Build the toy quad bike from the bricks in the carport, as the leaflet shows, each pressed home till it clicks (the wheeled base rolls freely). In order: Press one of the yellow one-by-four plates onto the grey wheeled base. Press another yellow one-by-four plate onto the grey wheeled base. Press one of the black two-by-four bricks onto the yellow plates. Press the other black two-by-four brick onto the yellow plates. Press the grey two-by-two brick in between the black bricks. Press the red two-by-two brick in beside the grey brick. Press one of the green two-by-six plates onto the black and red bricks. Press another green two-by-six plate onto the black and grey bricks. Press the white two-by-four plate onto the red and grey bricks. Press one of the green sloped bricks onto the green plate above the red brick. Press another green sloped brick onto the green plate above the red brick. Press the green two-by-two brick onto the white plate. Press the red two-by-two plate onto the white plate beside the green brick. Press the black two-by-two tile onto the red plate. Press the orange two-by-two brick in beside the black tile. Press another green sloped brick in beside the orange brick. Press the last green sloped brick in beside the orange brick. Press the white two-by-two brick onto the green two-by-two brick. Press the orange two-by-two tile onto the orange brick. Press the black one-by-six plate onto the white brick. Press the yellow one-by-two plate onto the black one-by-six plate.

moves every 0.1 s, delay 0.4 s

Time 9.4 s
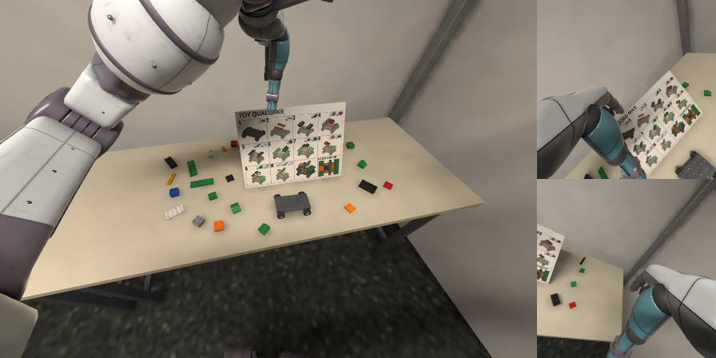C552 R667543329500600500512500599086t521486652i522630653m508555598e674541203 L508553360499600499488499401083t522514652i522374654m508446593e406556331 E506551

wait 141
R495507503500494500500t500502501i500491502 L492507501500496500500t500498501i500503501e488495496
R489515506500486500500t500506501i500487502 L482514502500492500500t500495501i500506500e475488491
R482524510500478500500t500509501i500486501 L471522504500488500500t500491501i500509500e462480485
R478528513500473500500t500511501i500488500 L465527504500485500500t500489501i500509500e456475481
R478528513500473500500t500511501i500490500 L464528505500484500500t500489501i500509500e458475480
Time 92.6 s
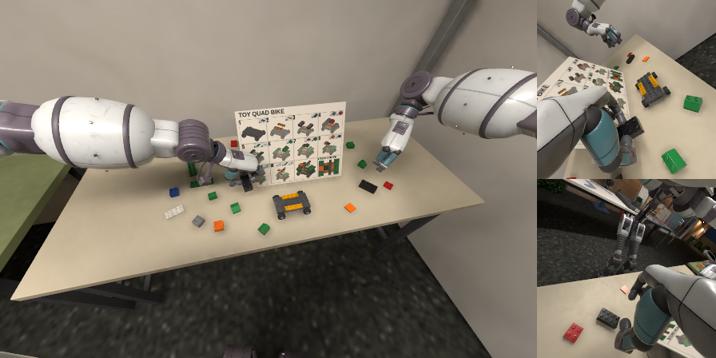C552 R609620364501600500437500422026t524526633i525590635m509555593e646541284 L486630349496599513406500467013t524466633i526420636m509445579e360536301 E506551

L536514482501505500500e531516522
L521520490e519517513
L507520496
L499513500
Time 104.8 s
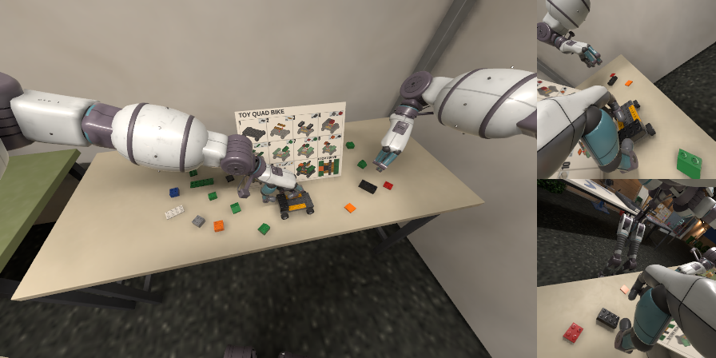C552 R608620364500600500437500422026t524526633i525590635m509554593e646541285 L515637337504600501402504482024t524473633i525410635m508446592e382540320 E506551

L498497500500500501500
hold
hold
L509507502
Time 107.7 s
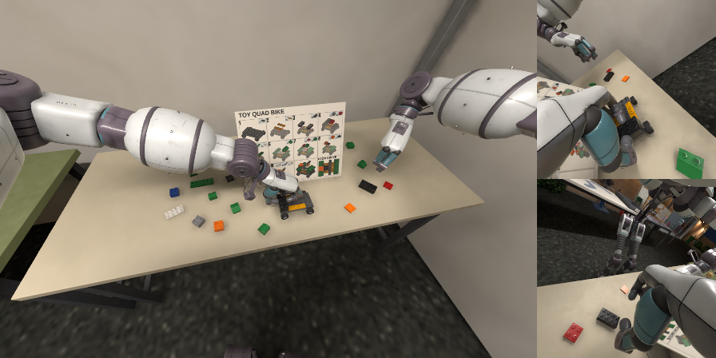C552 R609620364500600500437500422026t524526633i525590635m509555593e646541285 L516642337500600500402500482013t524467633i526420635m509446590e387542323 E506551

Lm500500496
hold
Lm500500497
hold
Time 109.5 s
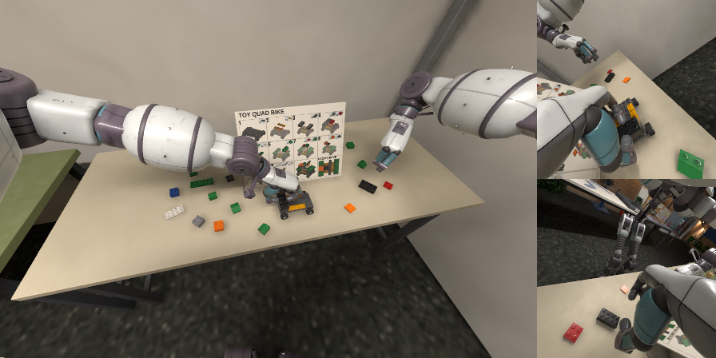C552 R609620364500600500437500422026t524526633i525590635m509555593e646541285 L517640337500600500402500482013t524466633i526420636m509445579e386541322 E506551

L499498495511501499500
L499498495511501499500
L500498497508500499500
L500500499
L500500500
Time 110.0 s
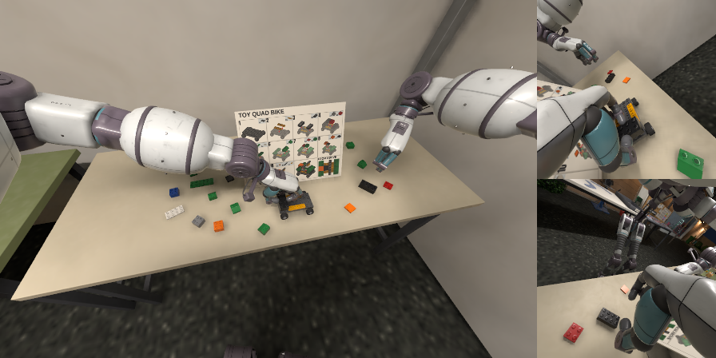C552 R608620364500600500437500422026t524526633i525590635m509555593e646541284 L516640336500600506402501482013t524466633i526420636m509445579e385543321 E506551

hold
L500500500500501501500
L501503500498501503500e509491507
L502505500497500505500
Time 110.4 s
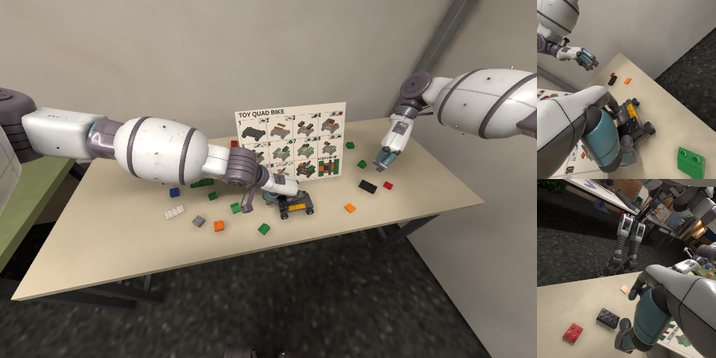C552 R609620364500600500437500422026t524526633i525590635m509555593e646541285 L516640336502599517402505483013t524466633i526420636m509445579e382548319 E506551

L503504500498500504500
hold
L501500501500500501500
hold
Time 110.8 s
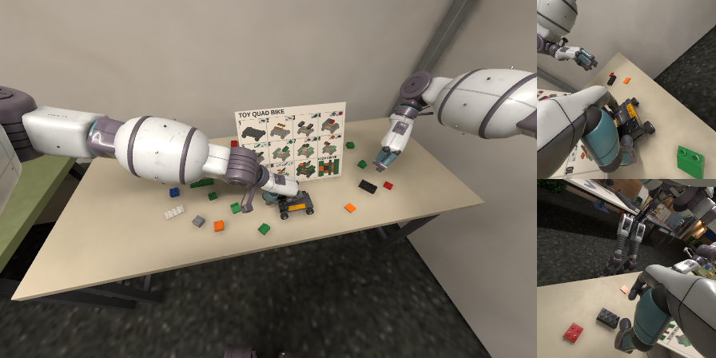C552 R609620364501600500437500422026t524526633i525590635m509554593e646541285 L516640336500599516401503484013t524466633i526420636m509445579e383547320 E506551

L501501501
L501503500
L500503501
hold
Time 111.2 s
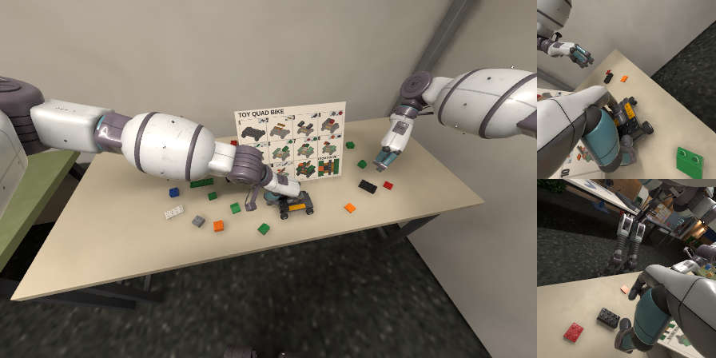C552 R609620364500600500437500422026t524526633i525590635m509555593e646541284 L517641335496599514401499484013t524466633i526420636m509445579e386545322 E506551

L499501503
hold
L500501500
L501500498
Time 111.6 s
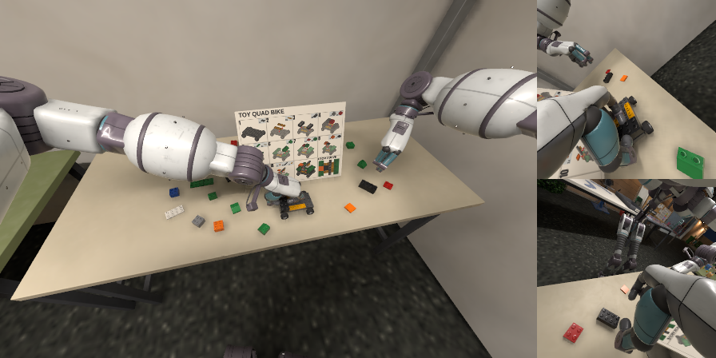C552 R608620364500600500437500422026t524526633i525590635m509555593e646541284 L517642336496599514401498484013t524466633i526420636m509445579e387545322 E506551

hold
L500500501
L499501502496500499500
L499502503493500499500
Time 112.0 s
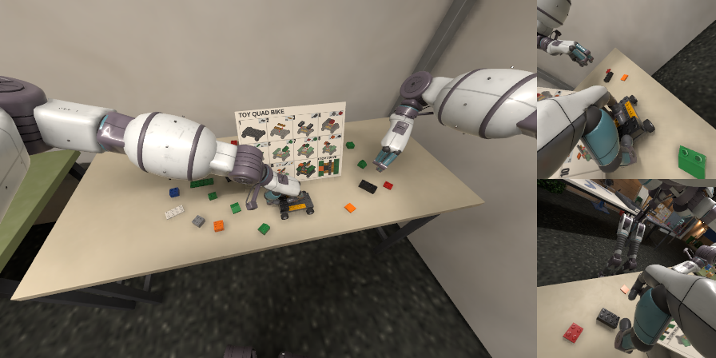C552 R609620364501600500437500422026t524526633i525590635m509555593e646541284 L517642337496599514401498484013t524466633i526420636m509445579e387545322 E506551

L500502502492500498500
L500502502492500498500e504488503
L500503502492500498500
L500503502493500499500
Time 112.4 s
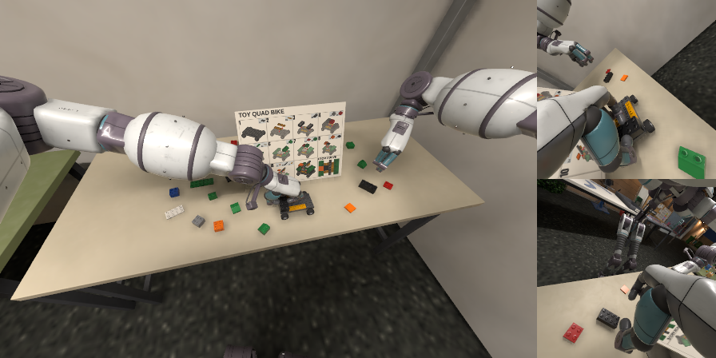C552 R609620364500600500437500422026t524526633i525590635m509555593e646541285 L517642336496599512401499484013t525466633i526420636m509445579e387545323 E506551

L500503500
L500504499
L500505499
L499507499
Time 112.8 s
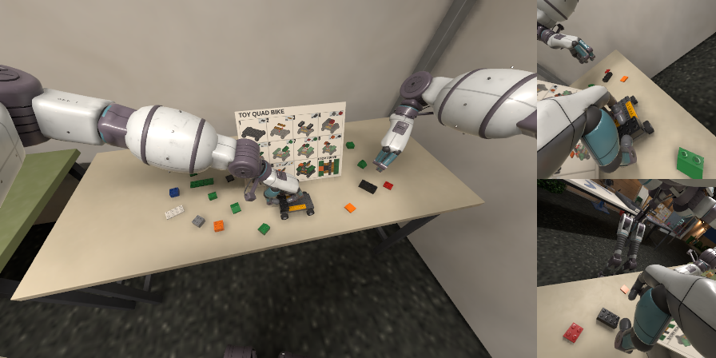C552 R609620364501600500437500422026t524526633i525590635m509555593e646541285 L517643337499600501401499484013t524466633i526420636m509445579e388541324 E506551

Li503514493m500499499
L499507499
L499505499
L499503499
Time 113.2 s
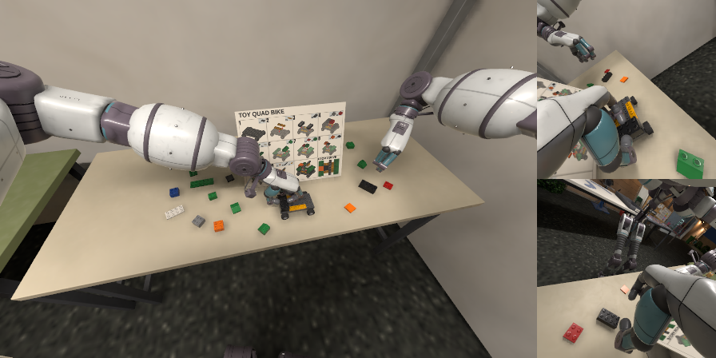C552 R609620364501600500437500422026t524526633i525590635m509555593e646541285 L517643337499600498401499484013t524466633i526420636m509445579e389540324 E506551

hold
hold
L500501500
L500499500
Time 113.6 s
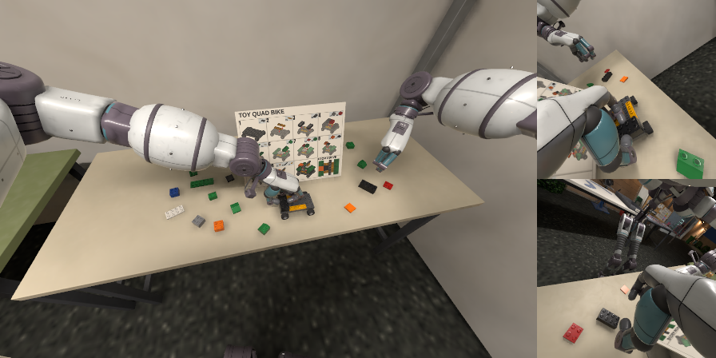C552 R609620364501600500437500422026t524526633i525590635m509555593e646541285 L517643337499600498401499484014t524466633i526420635m509444578e389540324 E506551

L500497500
L500496500
hold
hold
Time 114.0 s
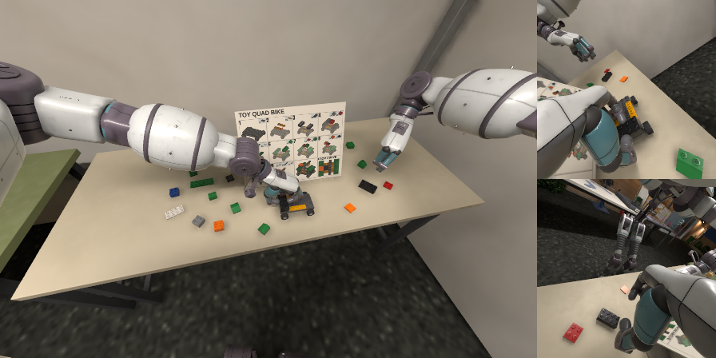C552 R609620364500600500437500422026t524526633i525590635m509555593e646541285 L517643337499600497401499484014t524466633i527420635m509444578e389540324 E506551

hold
L500501500
L500503500
L500503500
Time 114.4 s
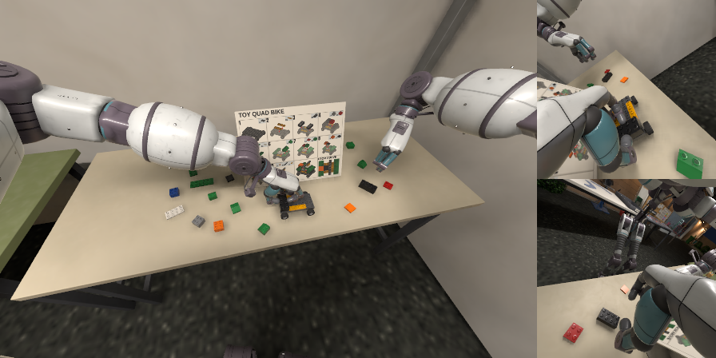C552 R609620364500600500437500422026t524526633i525590635m509555593e646541284 L517642337499600497401499484013t524466633i527420635m509444578e389540324 E506551

L500503500
hold
hold
Lt501489496
L500501500t501494498i501507497
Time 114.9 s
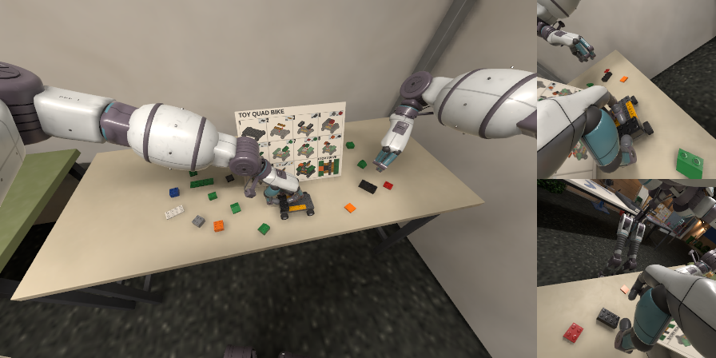C552 R609620364500600500437500422026t524526633i525590635m509555593e646541284 L517643337499600497401499484013t524466633i527420635m509444578e389540324 E506551

Lt500501500i500501500
L500500500i500499500
Lt500501500
L500498500t500501500i500499500
L500495500t500502500i500499500
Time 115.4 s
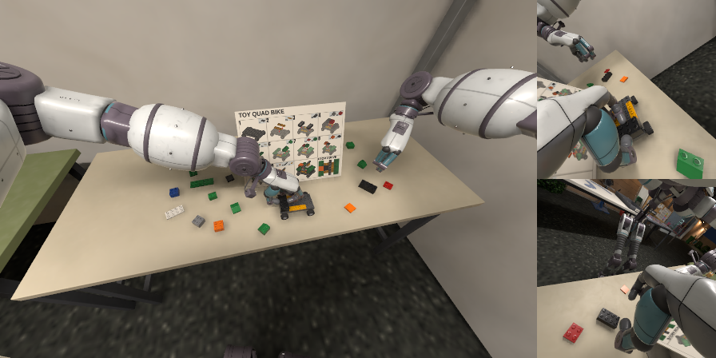C552 R609620364500600500437500422026t524526633i525590635m509555593e646541285 L517643337499600498401499484014t524466633i527420635m509444578e389540324 E506551

L500493500t500506502i499494500m500500502
L500493500t500505500m500501507
L500493500t500502500m500502509
L500493500t500500499m500502509e500493500
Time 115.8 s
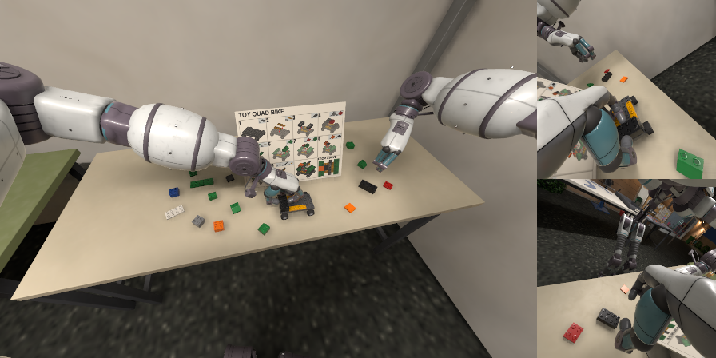C552 R609620364500600500437500422026t524526633i525590635m509555593e646541284 L517643337499600497401499484016t524467633i527418636m509444578e389540324 E506551

Lm500500507
hold
Lm500499503
Li499500500
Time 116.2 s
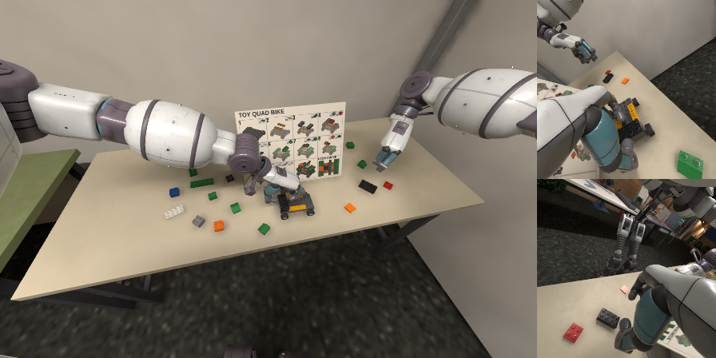C552 R609620364500600500437500422026t524526633i525590635m509555593e646541285 L517640337499600498401499484023t524473634i526412636m509445585e388539324 E506551

L500499500t500498500i500502500m500500501
L500499500501500499500t500495500i500505500
L501499500501501498500i501505500
Li501505500
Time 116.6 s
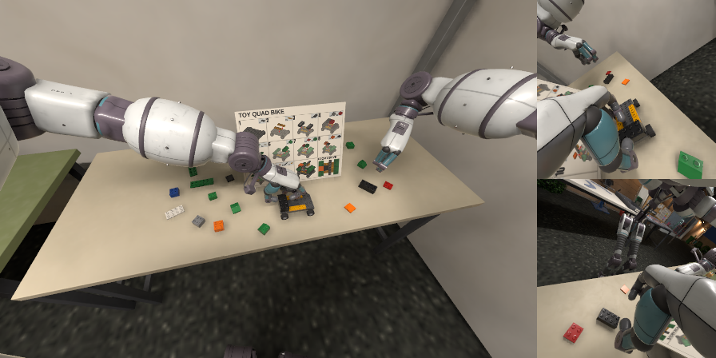C552 R609620364500600500437500422026t524526633i525590635m509555593e646541285 L517639337499600497401499484023t524472633i526412636m509445592e388537324 E506551

L500501500t500498500i501505500
L500501500501501499500t500498500i500505500
L500500500502501498500t500498500i500505500
L501500499502501497500t500497500i500505500
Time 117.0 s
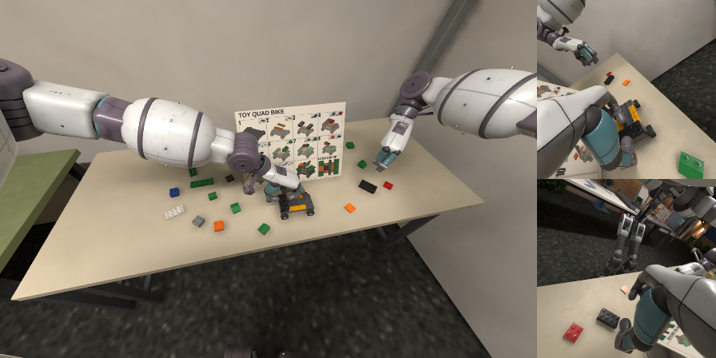C552 R609620364500600500437500422026t524526633i525590635m509555593e646541285 L517638337501600498401501484016t524468633i526417636m509445593e388538323 E506551

L500500499501501497500t500497500i501505500
Lt500496500i501505500
L500500501t500496500i501505500
Lt500496500i501505500
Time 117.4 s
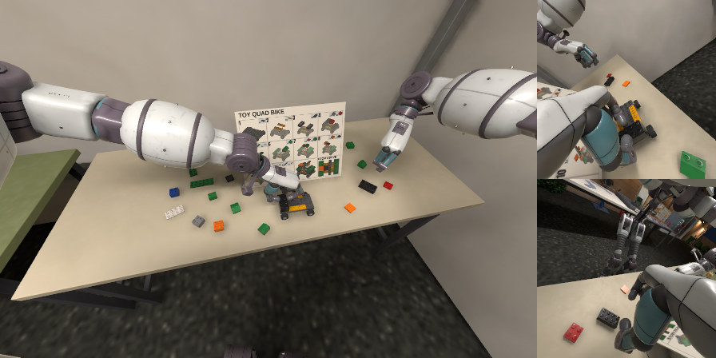C552 R609620364500600500437500422026t524526633i525590635m509555593e646541284 L517638337503600500401503486010t524465633i526423636m509445593e387538323 E506551

Lt500496500i501505500
L500502500t500496500i500505500
L500505500t500495500
L500507500t500495500
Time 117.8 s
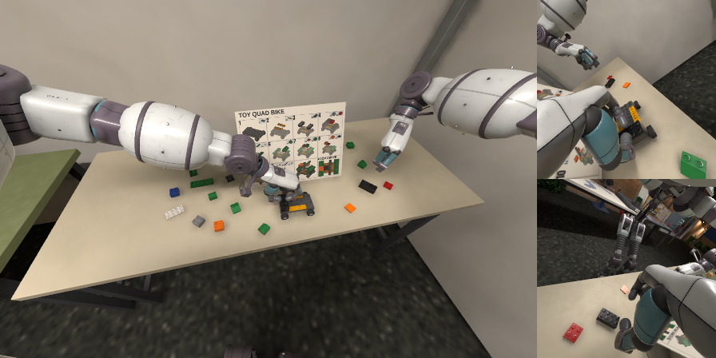C552 R609620364500600500437500422026t524526633i525590635m509555593e646541285 L518639337505600501401505486003t524461634i527429636m509445593e386539322 E506551

L500508500t500495499
L499510500t500496500
L499512500t500496500
L499514500
